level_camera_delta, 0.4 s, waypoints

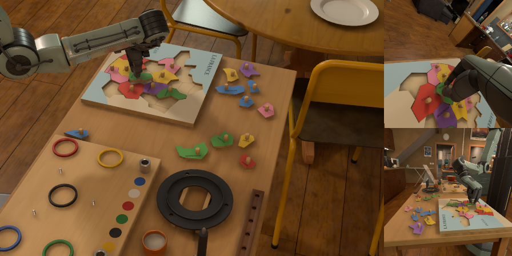R -129 968 1279, 1 100 4, -37 -3 93, 0, tips 19 42 148, 22 68 150, 8 54 76, -14 52 67. Base. Camera 1019, 3 68 73, 100 -4 0

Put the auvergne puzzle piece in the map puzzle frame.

R499506500t501509497i501491497m500499501r500499500
